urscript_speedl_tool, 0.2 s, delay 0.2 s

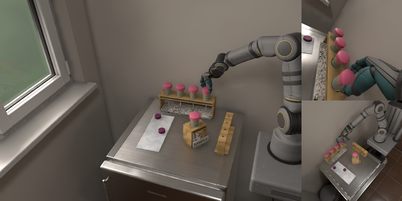R 220 749 1207, 0 100 0, -37 0 93, 43, tips 13 11 104, 18 66 105, 3 66 105. Base. Camera 906, -5 55 83, 100 8 0

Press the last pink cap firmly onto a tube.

speedl(in_tool([0.000, 0.000, 0.000, 0.00, 0.00, 0.00]), a=5)
rq_move(101)
set_thumb([0.000, -0.008, 0.001])
set_index([0.000, 0.008, 0.000])
set_middle([-0.001, 0.015, 0.001])
set_base([0.000, 0.000, 0.00])
